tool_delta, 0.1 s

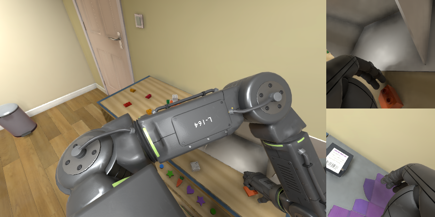R 568 235 -109, 0 100 0, 82 0 58, 81, tips 13 -10 103, 18 89 104, 3 90 105, -11 90 102, -24 88 86. L 328 534 152, 0 100 1, 18 1 -98, 52, tips 13 -4 105, 20 -69 105, 5 -68 105, -8 -34 55, -18 -33 50. Base. Head 55 42. Camera 571, 0 67 74, 100 0 0

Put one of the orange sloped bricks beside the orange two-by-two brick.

R500500500500500500500 L499500508500500500494t500498500i500505500m501505500l500500500 B500500500
